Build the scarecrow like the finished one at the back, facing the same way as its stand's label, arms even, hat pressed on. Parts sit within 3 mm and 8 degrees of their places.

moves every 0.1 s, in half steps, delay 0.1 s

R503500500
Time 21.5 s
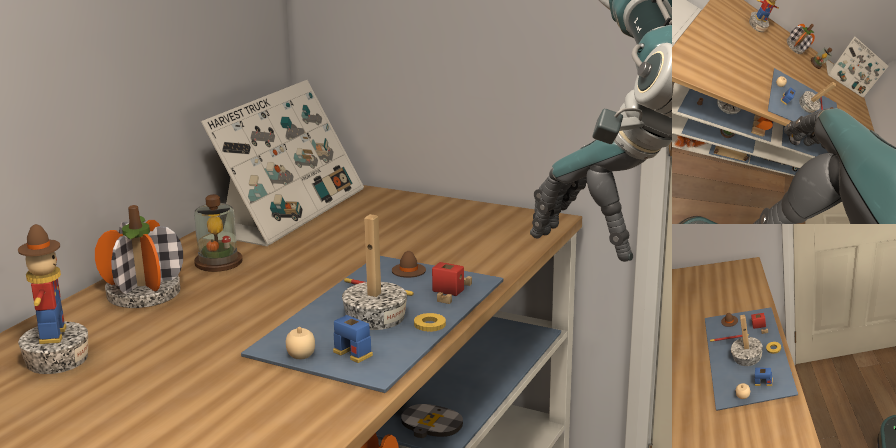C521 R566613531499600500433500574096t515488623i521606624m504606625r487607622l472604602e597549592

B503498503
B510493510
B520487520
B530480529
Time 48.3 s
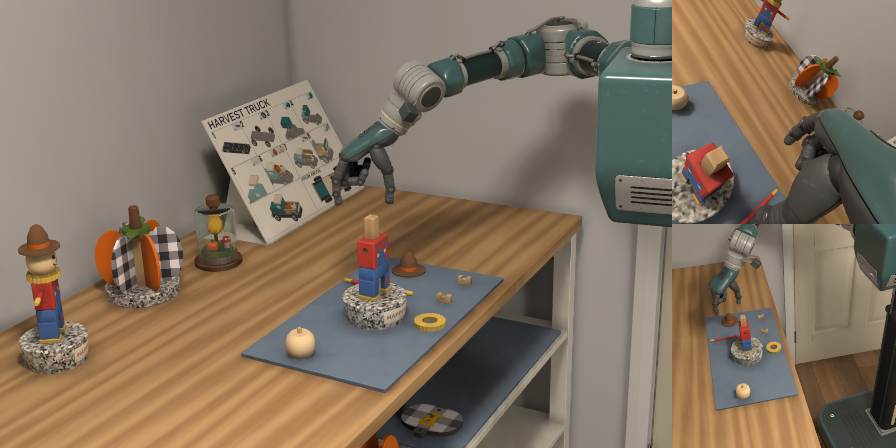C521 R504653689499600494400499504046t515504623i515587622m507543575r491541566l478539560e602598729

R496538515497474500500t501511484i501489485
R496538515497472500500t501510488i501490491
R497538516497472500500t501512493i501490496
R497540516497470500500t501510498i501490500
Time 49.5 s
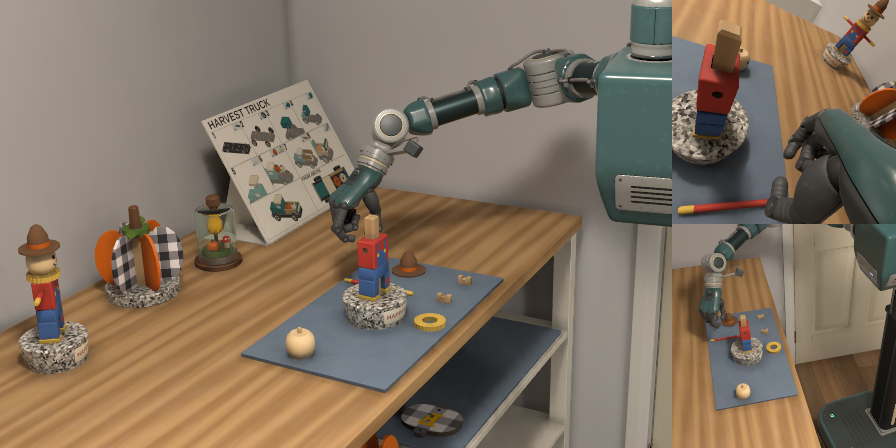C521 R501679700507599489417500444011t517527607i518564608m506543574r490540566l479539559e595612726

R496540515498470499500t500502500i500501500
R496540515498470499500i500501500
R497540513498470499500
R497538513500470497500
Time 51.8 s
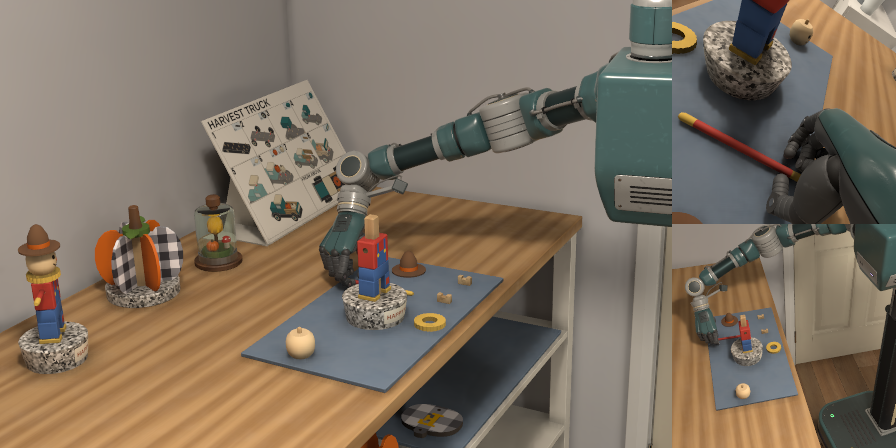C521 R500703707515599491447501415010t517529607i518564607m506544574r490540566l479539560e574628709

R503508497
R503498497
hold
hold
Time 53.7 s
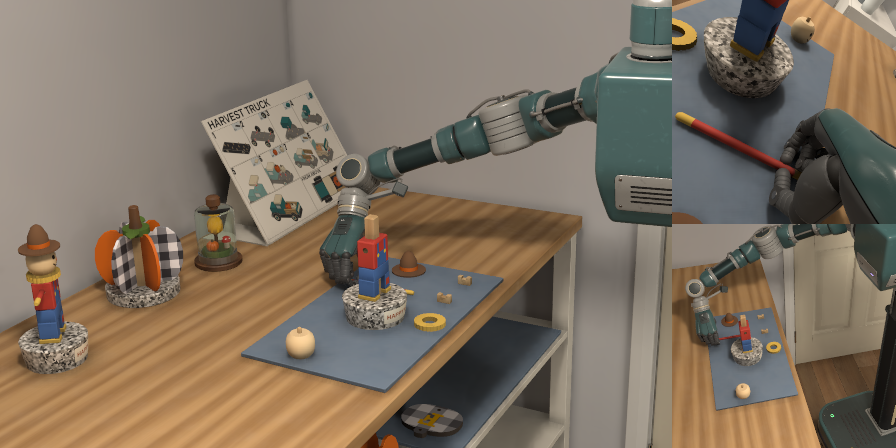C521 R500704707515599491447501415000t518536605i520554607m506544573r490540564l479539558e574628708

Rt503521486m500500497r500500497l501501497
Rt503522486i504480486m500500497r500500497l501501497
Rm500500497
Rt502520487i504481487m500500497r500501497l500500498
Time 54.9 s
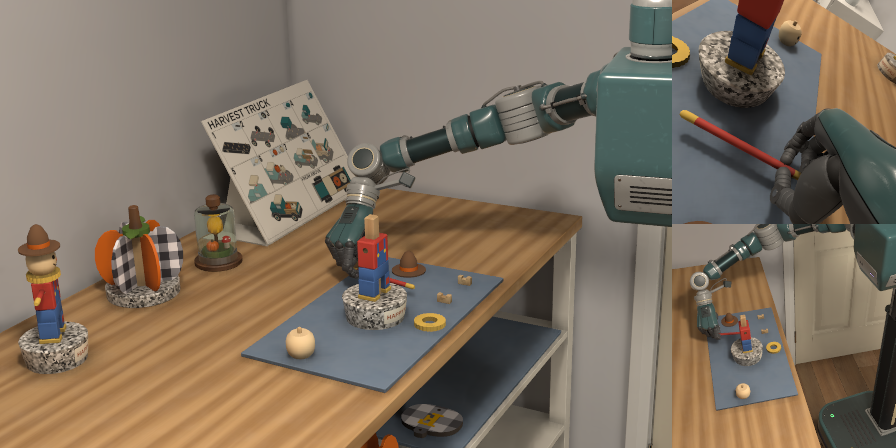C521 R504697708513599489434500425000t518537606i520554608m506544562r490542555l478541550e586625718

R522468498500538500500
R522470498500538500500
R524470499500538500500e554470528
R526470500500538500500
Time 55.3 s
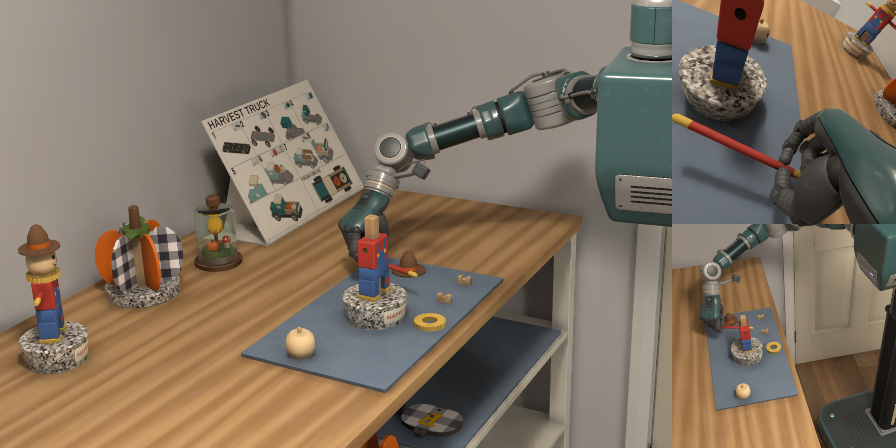C521 R508691708509599486416500446000t518537606i520554608m506545562r490543555l478542550e600619725

R524470499497538500500t501511494i501489493r499500501
R524470499497538500500t502514492i502487491m500500501
R526470500500538500500t501510495i501490494
R524470499500538500500t502511494i503489493
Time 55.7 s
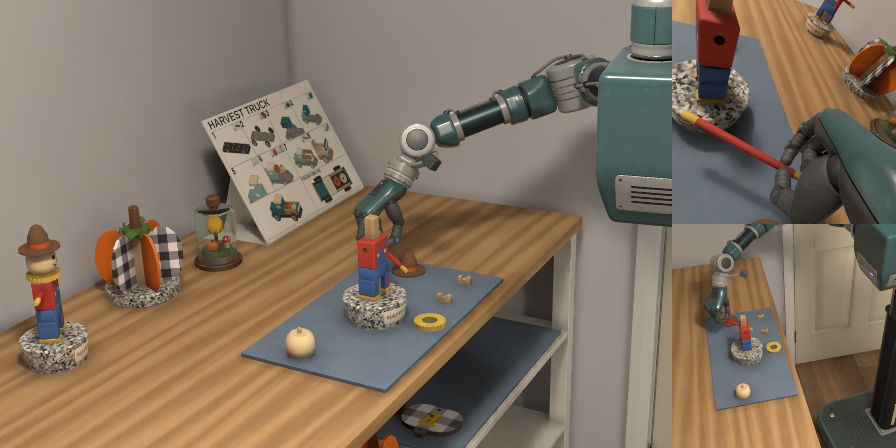C521 R513685709504599484404500472000t518537606i519554608m506545563r489543556l478542550e611613729

R525472497500538500500t502513492i503487491
R525470497500538500500t502516490i503485489
R525470497500538497500t503518489i504483488
R525472497500540497500t503520487i505481485
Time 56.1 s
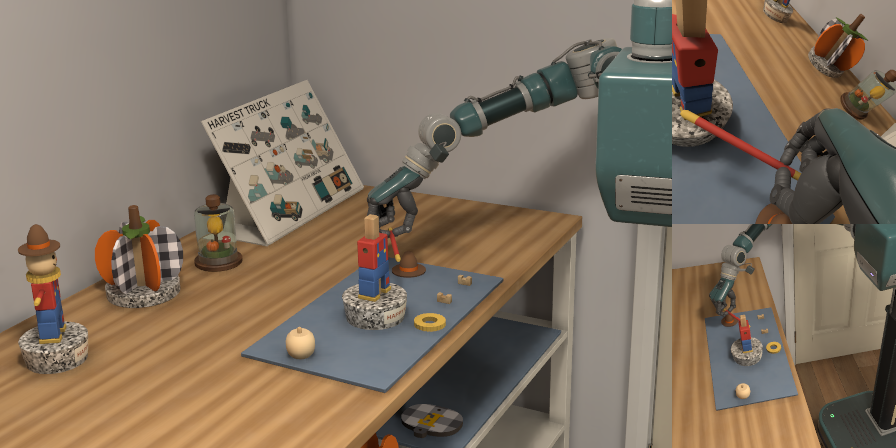C521 R518679709500599483400500499000t518537606i519554608m506545563r489543556l478542550e620608731

R525472494500540500500t503522485i505479483
R525472494500538500500
R526474493498538499500
R526474493498536499500
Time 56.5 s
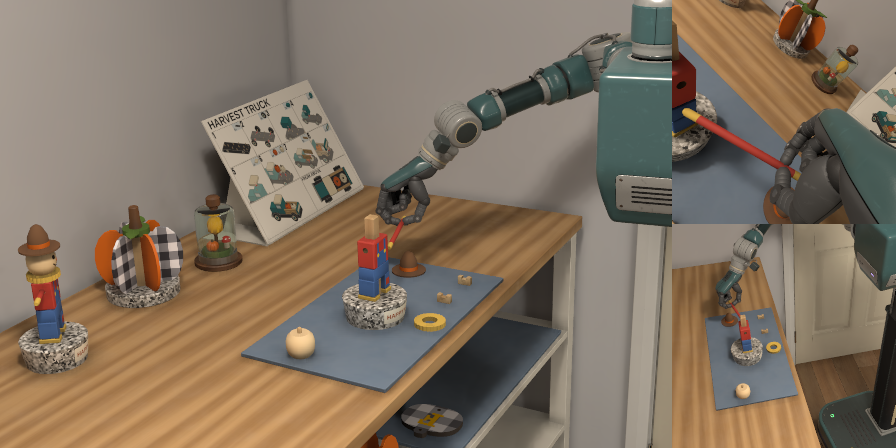C521 R523673708495599483404500528000t518537606i519554608m506545563r489543556l478542550e626606731

R523476490500532500500
R522482485501526498500
R515492481501520498500t502518489i504483487m500500499r500501499
R503504477500512500500t502514492i503486490m500501498r500501498l500501499e492500501
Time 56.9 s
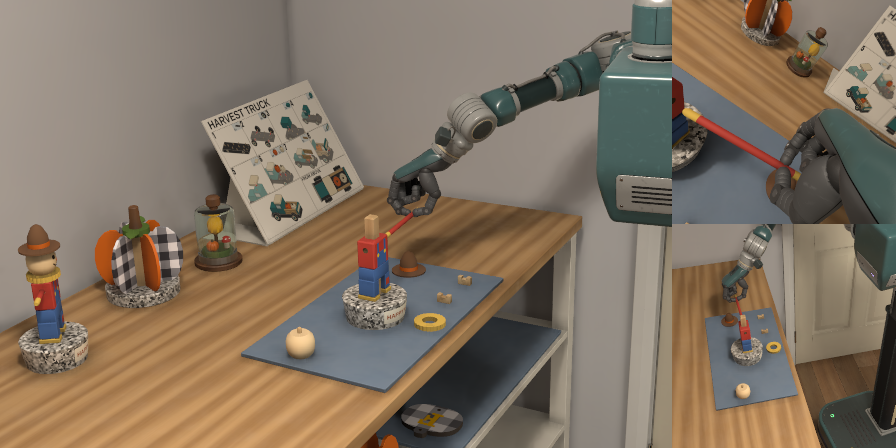C521 R528669706492599485411500546000t518537606i519554608m506545563r489543556l478542550e629605731

R498510480t501509495i502490493r500501499
R499504489
Rm500500501l501499501
hold
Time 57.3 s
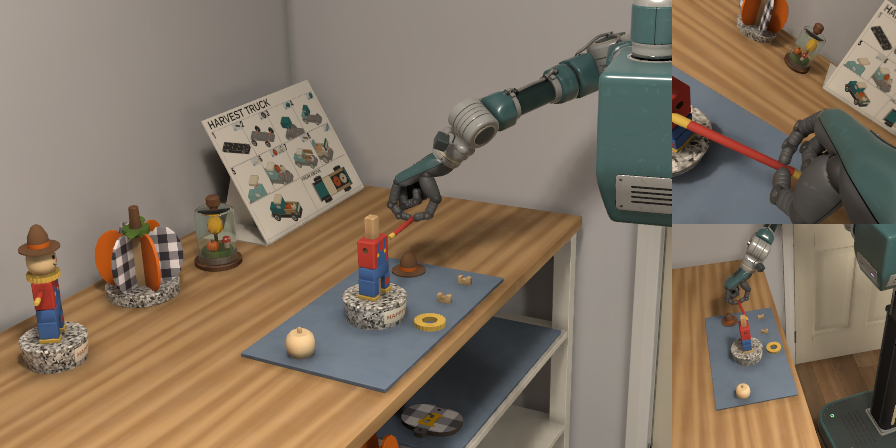C521 R527671704492599485412500548000t518536606i521554608m506546561r490544555l478543550e627606731

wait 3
R501500498
hold
R501500498
hold
hold
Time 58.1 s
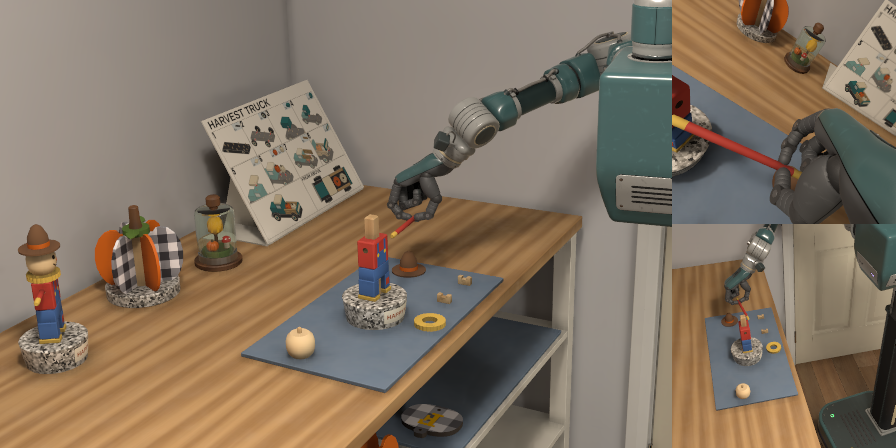C521 R527671704492599485412500548000t518536606i521554608m506546562r490544555l478542550e628606731

R501498496503504500500
R500498497504508498500
R500498497505510497500
R500498497505510497500
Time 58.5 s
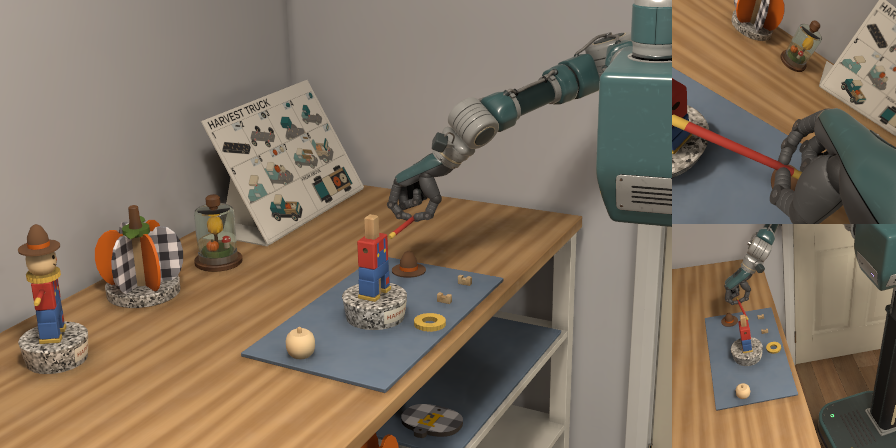C521 R527671704492599488415500552000t518536606i521554608m506546562r490544555l478542550e626606731

R501498498504510498500t502510494r500499501
R501498498504508498500
R503498497505508497500
R501496496505510497500
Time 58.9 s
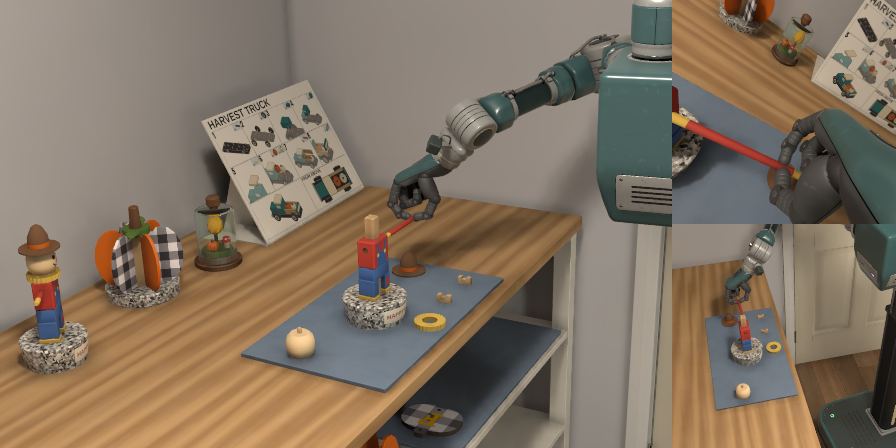C521 R527671705494599491418500558000t518536606i521554608m506546562r490543556l478542550e623607731

R500496497505508497500
R501498498504506498500
R501500498503504500500
hold
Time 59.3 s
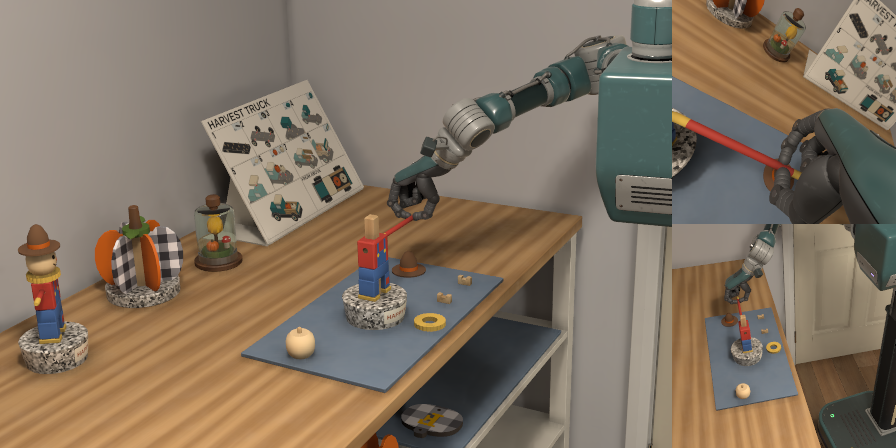C521 R527670705495600494421499562000t518536606i521554608m506546562r490543556l478542551e621607731

R501498496
hold
hold
R501498496501498498500
R499498494501494498500t503510495
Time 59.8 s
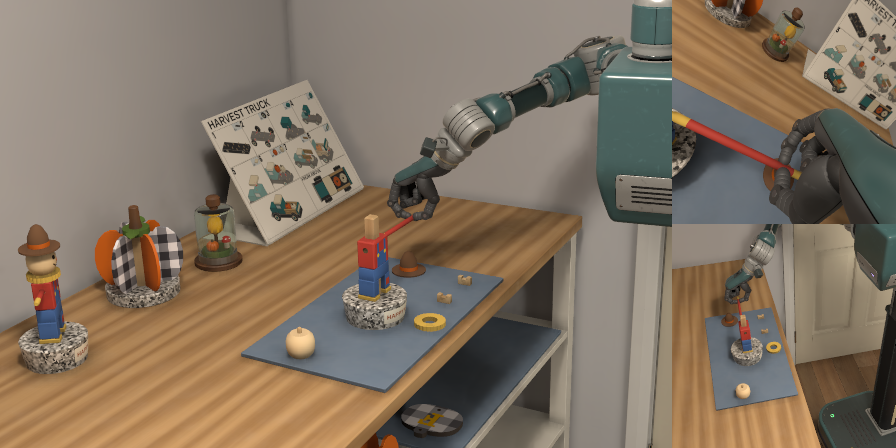C521 R527670705495600494421499561000t518536606i521554608m506546562r490543556l478542551e621607731

R499498492
R498500490
R496500489
R496498489
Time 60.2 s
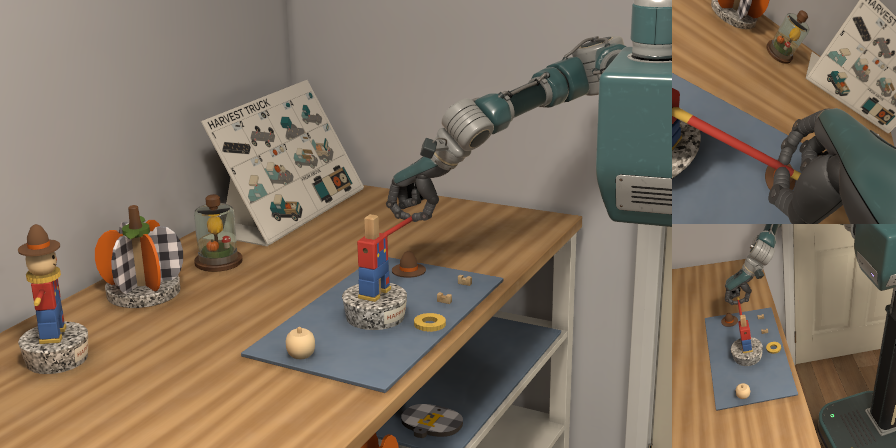C521 R526670703496600495420500560000t519536606i521554608m506546562r490543556l478542551e620608731

R496498489
R501498498t502513493i500488491m500499501
Rt503514492i501487490
hold
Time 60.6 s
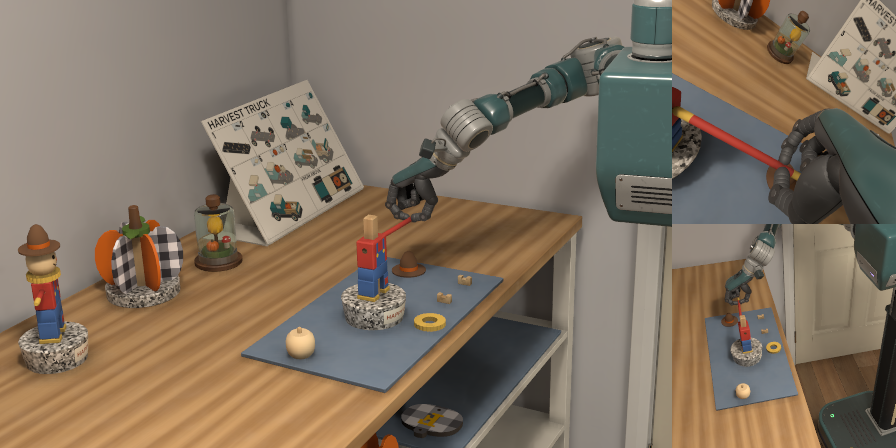C521 R526670703496600495420500560000t519536606i520554608m506545563r490543556l478542551e620608731

Ri502487491
hold
hold
R506498502t501511495i502490494m500500499r500501499
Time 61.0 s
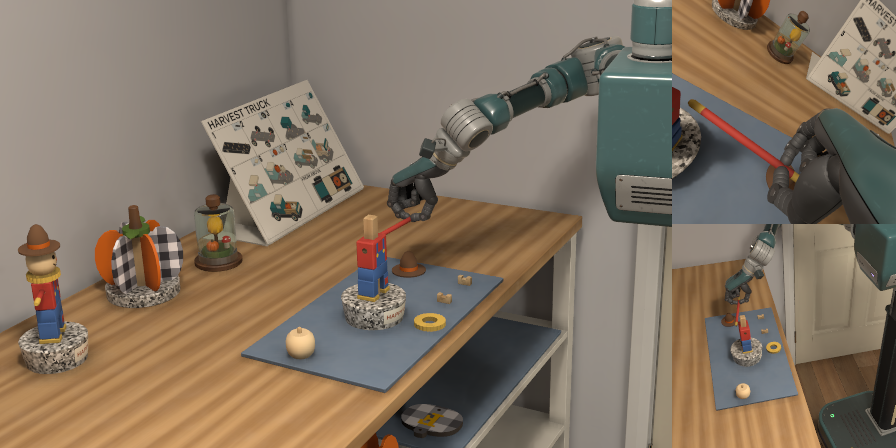C521 R526670703496600495420500560000t520537606i519554607m506545563r490543556l478542551e620608731

R509498508t501510495i502491494
R508500506
R503500503
hold
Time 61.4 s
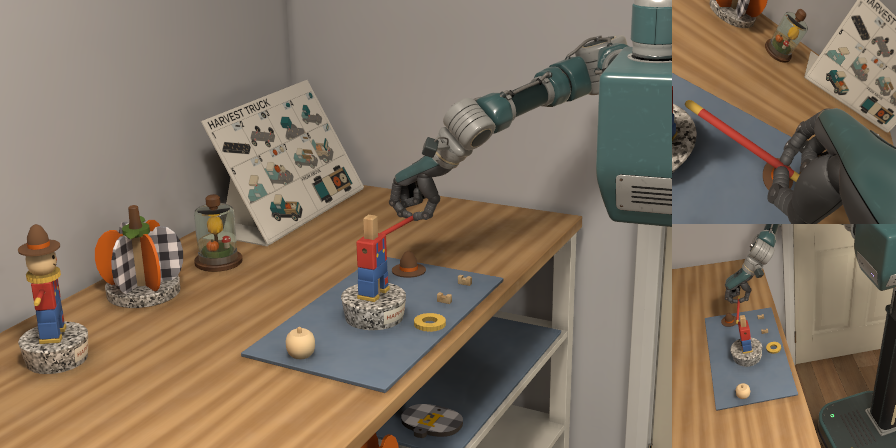C521 R528670705495600495420500560000t520537606i519554608m506545562r490544555l478542550e622607731

hold
R501498496500496500500
R500498497499492502500
R500498497499492502500
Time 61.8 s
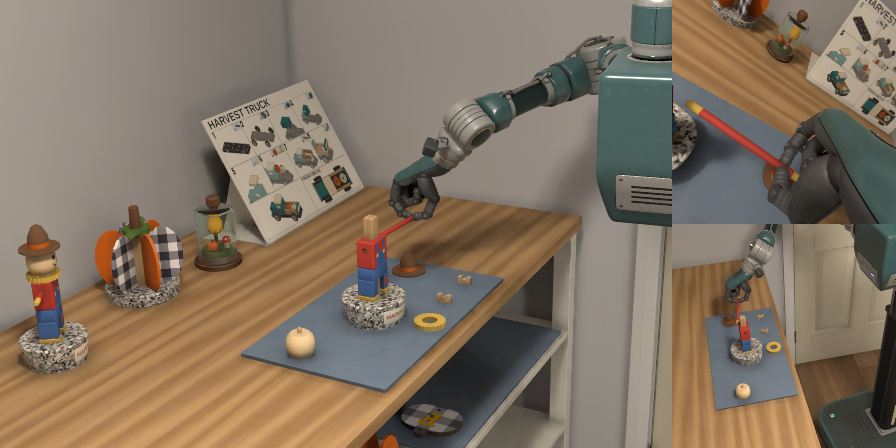C521 R527670705495600494418500557000t520537606i519554608m506545562r490544555l478542550e622607731

R498498499499492502500
R498500499499490502500
R498500499499490502500
R500500497499490502500
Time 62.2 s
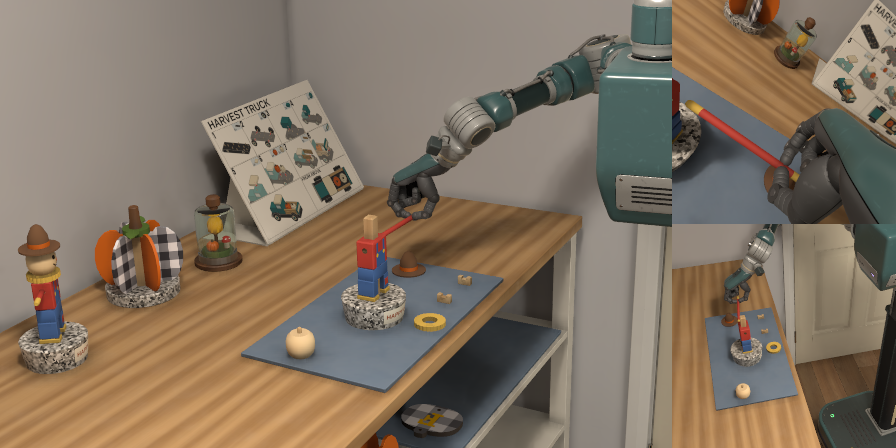C521 R527670705495600493414500552000t520537606i519554608m506545562r490544555l478542550e624607731

R498498496497490503500t500510495i502490493
R498498496496490502500
R498498499497490500500
R498498499499492502500
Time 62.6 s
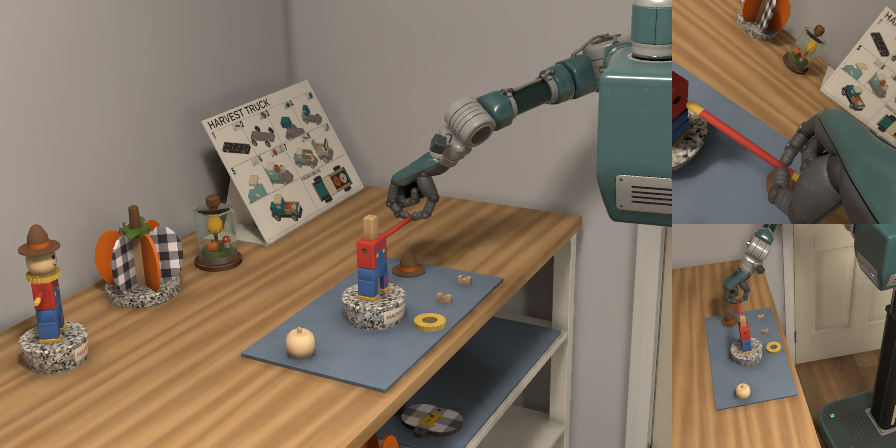C521 R526670705495599490411500545000t519537606i519554608m506545562r490544555l478542550e625606731

R500500497499494502500
R500500497499496502500
R501500498500498500500
hold
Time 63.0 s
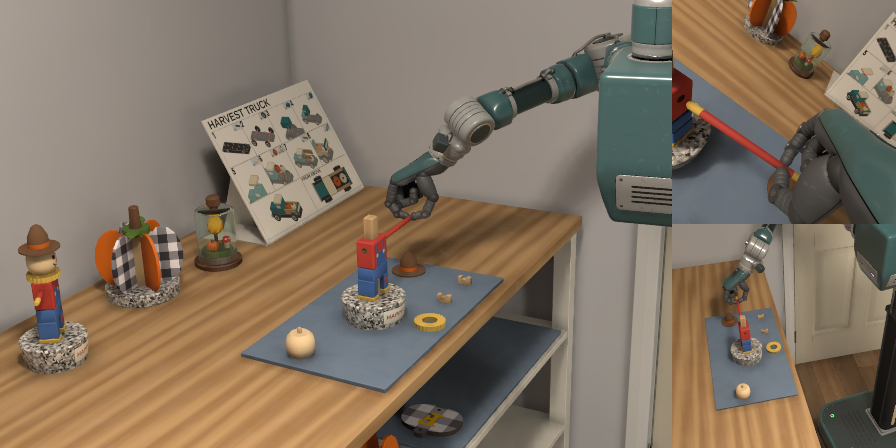C521 R526671705495599489409500542000t519537606i519554608m506545562r490544555l478542550e626606731

hold
R501498496
R499498494499498502500
R498498493495498503500
R498498490
R497498488
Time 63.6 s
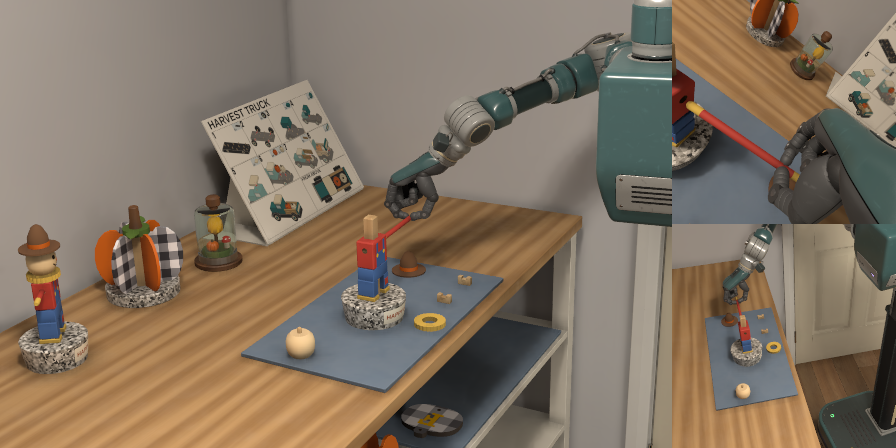C521 R526670704493599487409499541000t519537606i519554608m506545562r490544555l478542550e626606731

R496498486
R496500489
R498500490t499509495m500500501
R496498489
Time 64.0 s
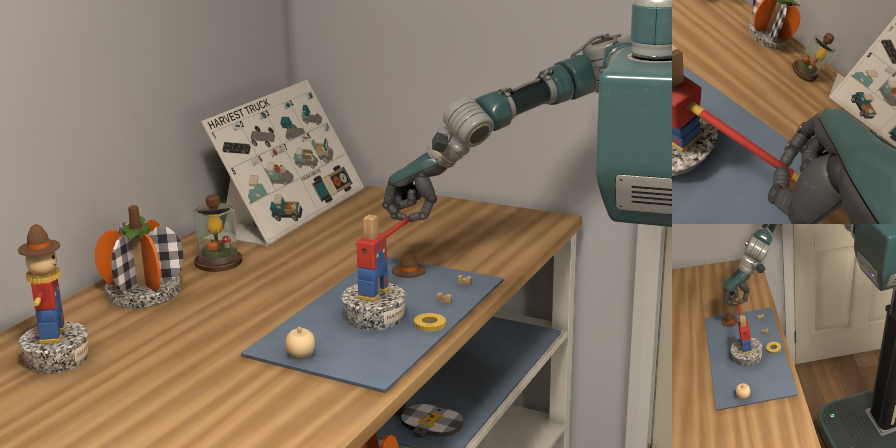C521 R525670703493599487409499541000t519537606i519554608m506545562r490544555l478542550e625607731

R496498486
R501498496t501512494i503488491
Rt501514492i503486489
hold
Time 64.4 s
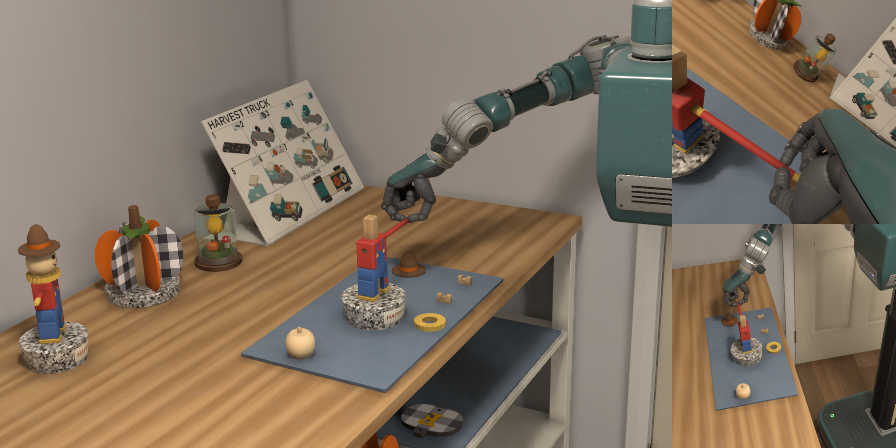C521 R524670702493599487409499541000t518536606i519554608m506545563r490544555l478542550e624607731

R501500498
hold
hold
R501498496t501515492i503485489
R499498492t501518490i504483487
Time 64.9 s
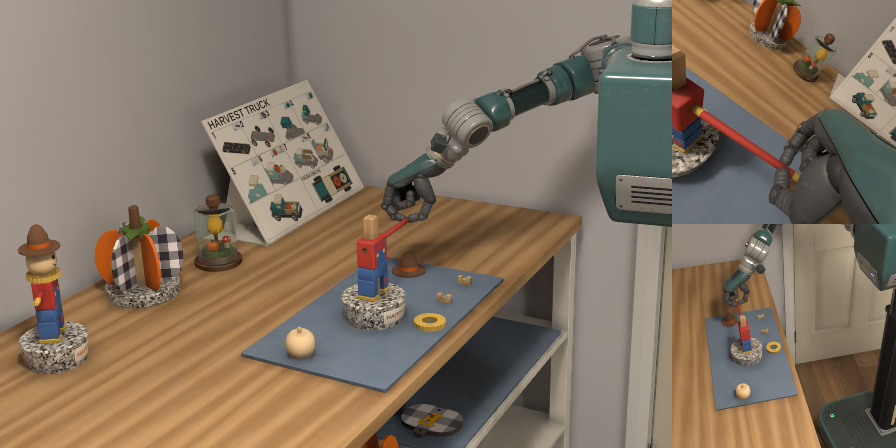C521 R524670702493599487409499542000t519536606i519554608m506545563r490544555l478542550e624607731

R497498488t501520488i504481485
R496498489500498500500t502522486i505479483
hold
hold
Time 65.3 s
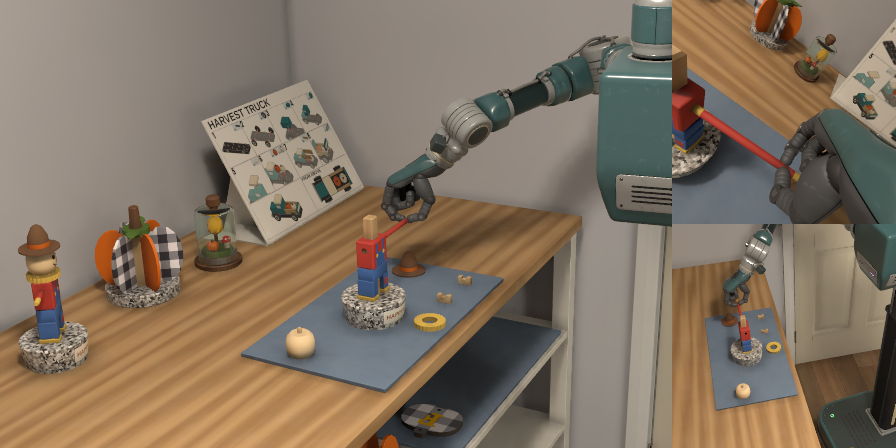C521 R524670701493599487409499541000t518537606i519554608m506545563r490544555l478542550e623607731

Ri505479482
R501500493502500504500
R501500493514500521500
R503500493524500540500
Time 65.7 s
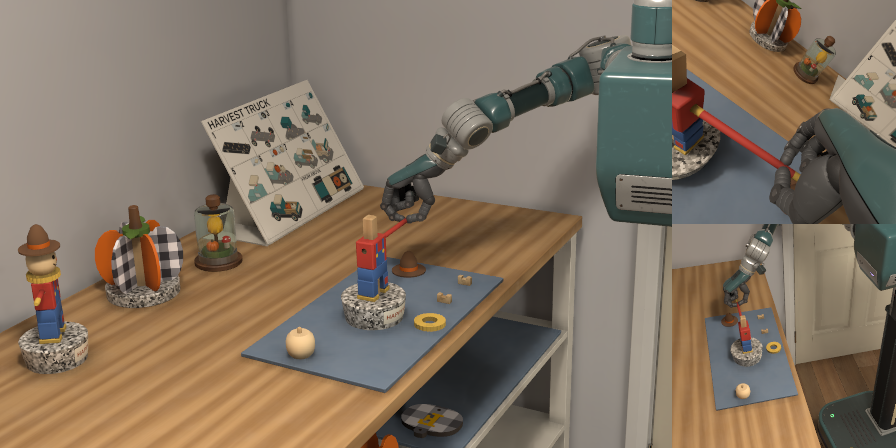C521 R523670702487599491409492541000t518537606i519554608m506545563r490544555l478542550e625608731

R504500488528498548500
R504500488528498551500e538544487
R500500490530500552500e534552486
R502502491530500552500
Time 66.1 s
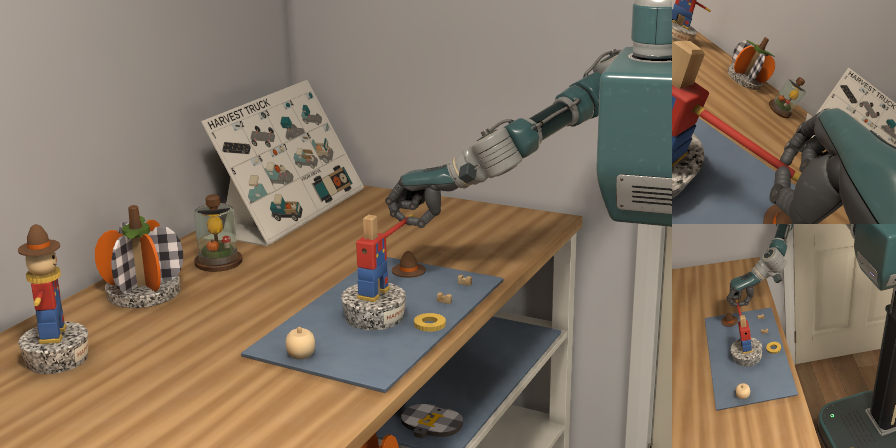C521 R523670702454588511419453535000t518537606i519554608m506545563r490544555l478542550e632616729

R500500490530498552500
R500500490527498547500
R500500490506500512500
R499500492486500473500
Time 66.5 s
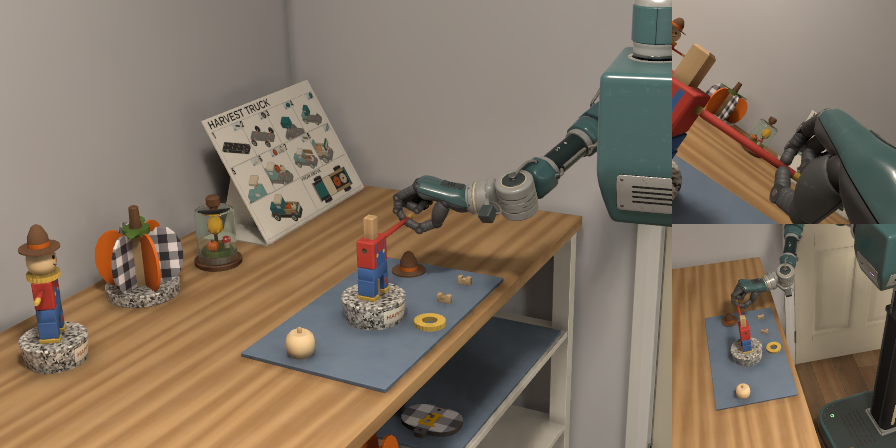C521 R522670702433570523435429526000t518537606i519554608m506545563r490544555l478542550e634623727

R497498495473498453500
R497498495470498448500
R499496494472500449500
R499496494472500449500
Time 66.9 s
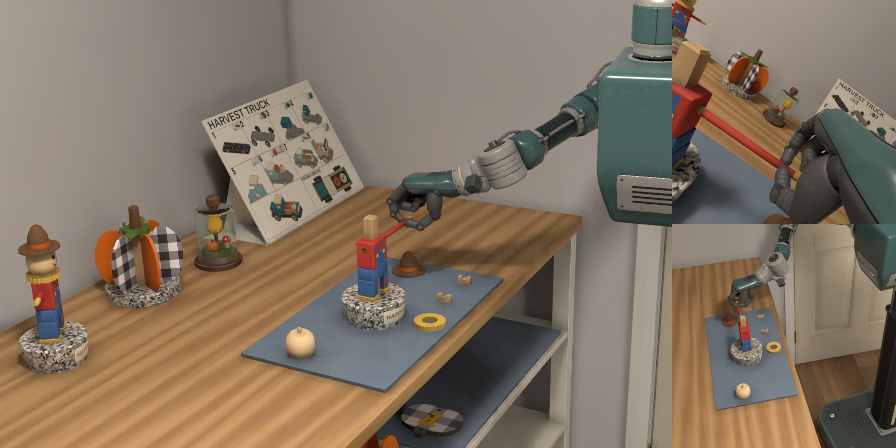C521 R522671701462592506415462538000t518537606i519554608m506545563r490544555l478542550e631616729

R499496494472500449500
R498498496472498449500e454474507
R497498497468500444500
R496498499465500438500e433506497
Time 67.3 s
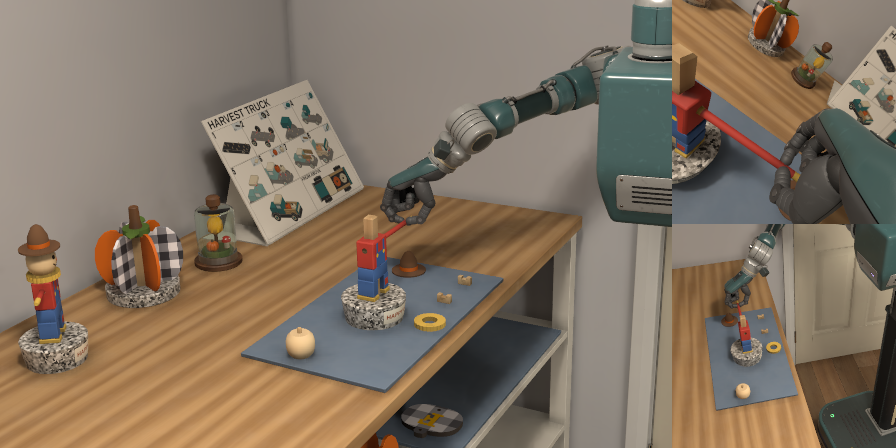C521 R523671700499599484409506542000t518537606i519554608m506545563r490544555l478542550e621611731

R498498496463500437500e429528489
R502500491485498478500
R505498491517500529500
R510498490537500560500
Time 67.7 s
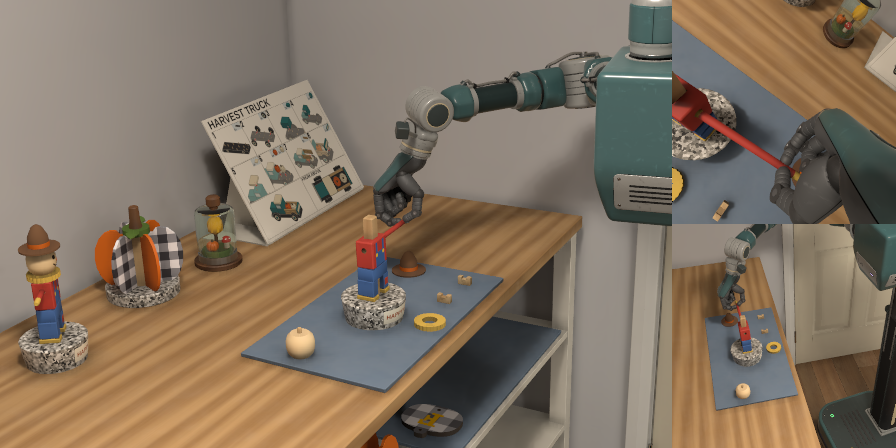C521 R523671700514596475411523540000t518537606i519554608m506545563r490544555l478542550e617614730

R509498489537500563500
R503500490532500559500
R501500493530498555500
R502500491530498552500e548534488
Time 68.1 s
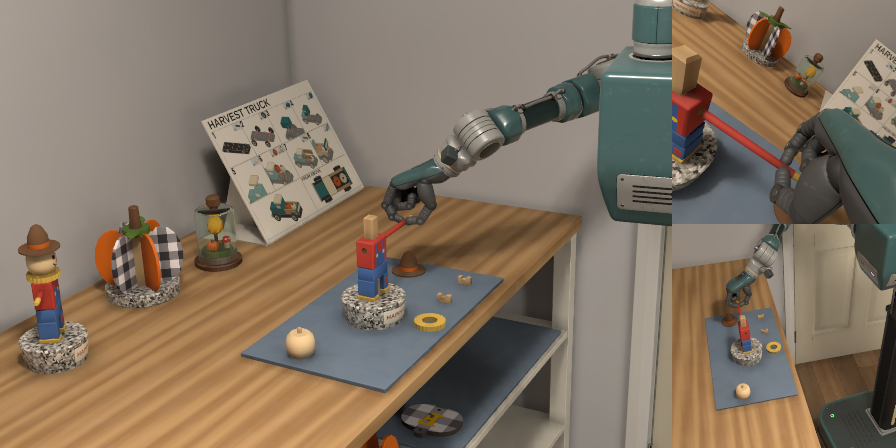C521 R522670701471596501412473540000t518537606i519554608m506545563r490544555l478542550e630617729

R503500490530500552500e545554479
R503500490530500555500e544566471
R502502491530500555500e536566468
R502502491527500547500e525554472
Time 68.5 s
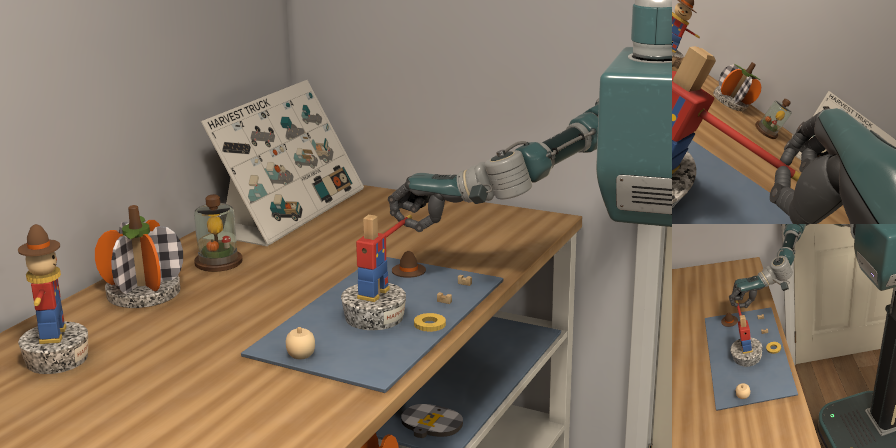C521 R521669701438576520430435529000t518537606i519554608m506545563r490544555l478542550e638629724

R501502493507498511500
R497500495486498473500
R495496496473500453500
R499498494470500448500
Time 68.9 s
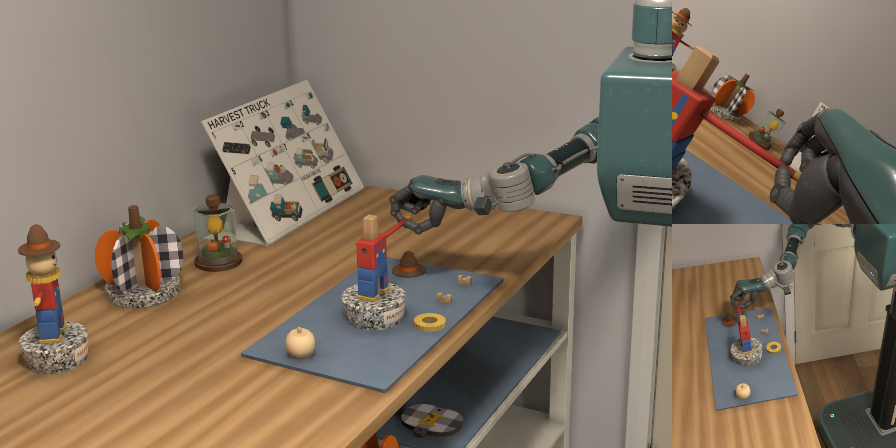C521 R521670701445582516424443532000t518537606i519554608m506545563r490544555l478542550e637628725

R499498494470500448500
R499498494470498448500
R498498496470498448500
R498498496470500448500
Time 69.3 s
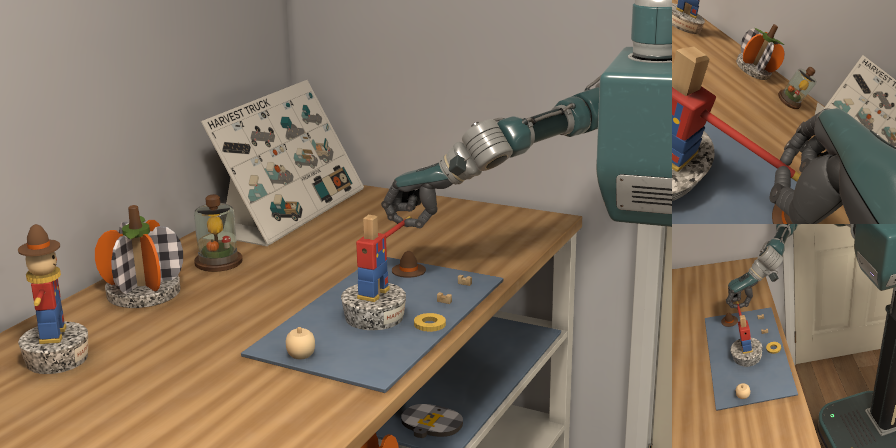C521 R522671700480598495410484540000t518537606i519554608m506545563r490544555l478542550e629622728

R497498497465500438500e430504501
R497500497459500429500
R498498493470498448500
R501496493502498504500t502520487i505479481
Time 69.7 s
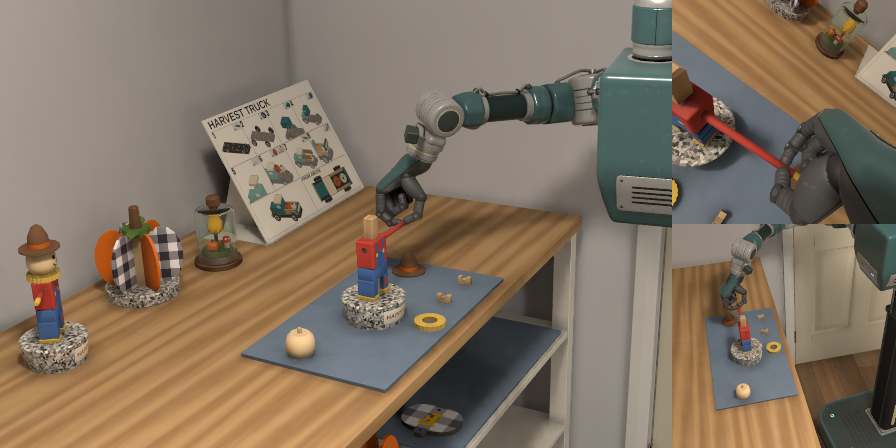C521 R523671699522593470413532538000t518537606i519554608m506545563r490544555l478542550e613623727

R506498492530500552500
R512496489532500553500
R506496489516500528500
hold
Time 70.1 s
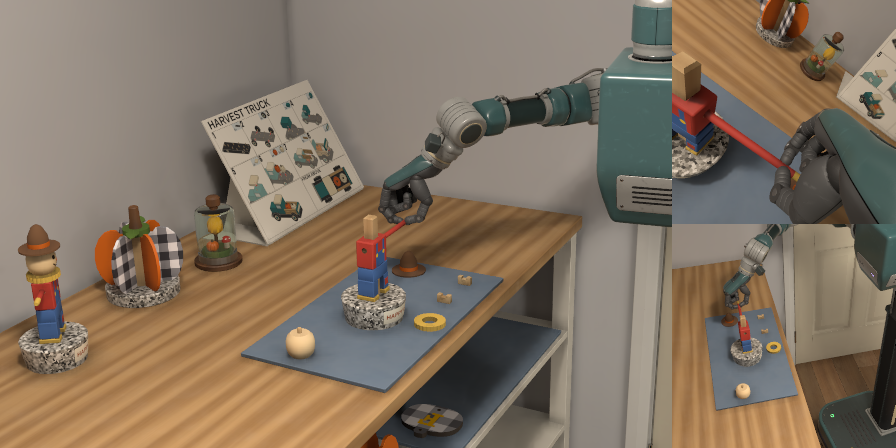C521 R523670699494599487409500541000t518537606i519554608m506545563r490544555l478542550e624622728

hold
R499500494502500504500
R503500493512500523500
R503500493525500543500
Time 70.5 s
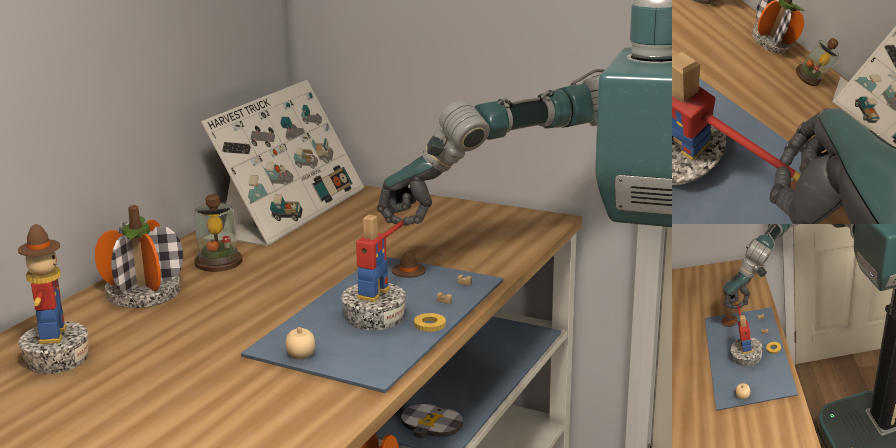C521 R522671699487599491409492541000t518537606i519554608m506545563r490544555l478542550e626623728

R505500491532500553500
R503500490532498556500e557546474
R500500490530498555500e561572459
R500502490529500554500e561588443
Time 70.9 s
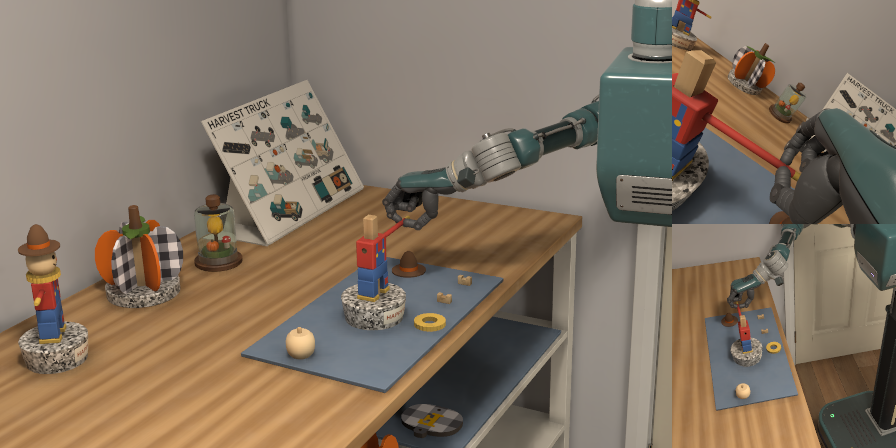C521 R521670699451586512421450534000t518537606i519554608m506545563r490544555l478542550e638632723

R500502490530500552500e560600425
R502502491523500539500e554592420
R502502494503500505500e521534468
R498500496486500473500
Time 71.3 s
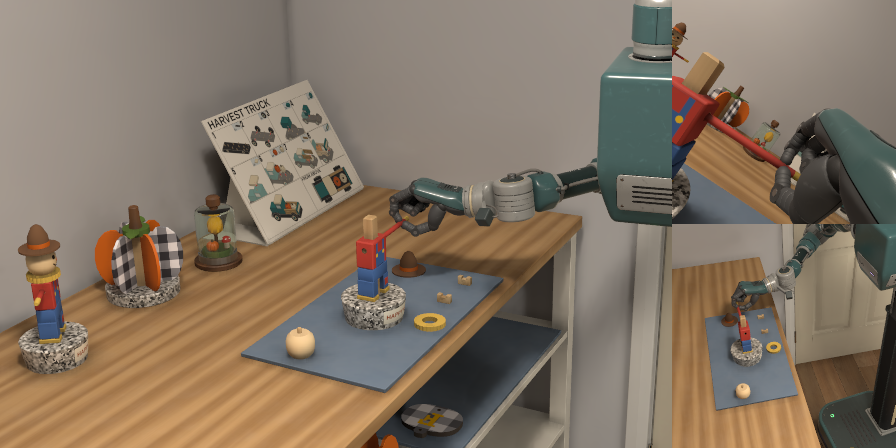C521 R520670699433570522435429526000t518537606i519554608m506545563r490544555l478542550e646647711

R495498496477500458500
R498500496475500454500
R499500494472498452500
R499500494468498447500
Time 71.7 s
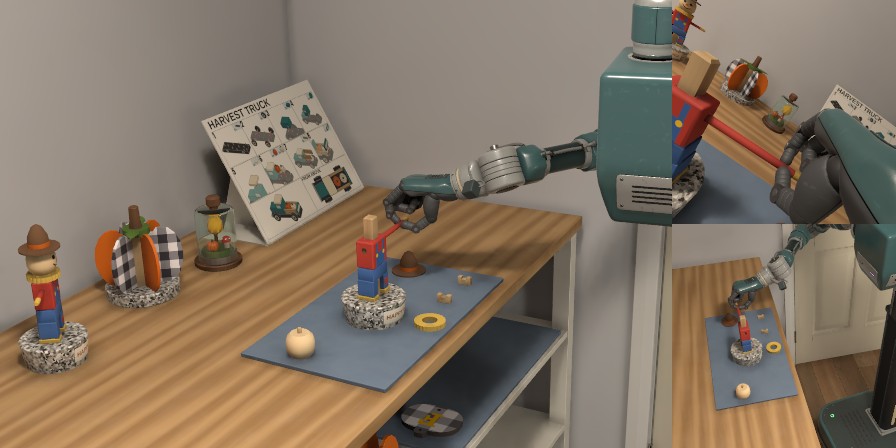C521 R520671699458591507417459537000t518537606i519554608m506545563r490544555l478542550e637637720

R499498494468500441500
R497498497468500438500e426494510
R497500497459500426500e401512495
R498500496454498420500
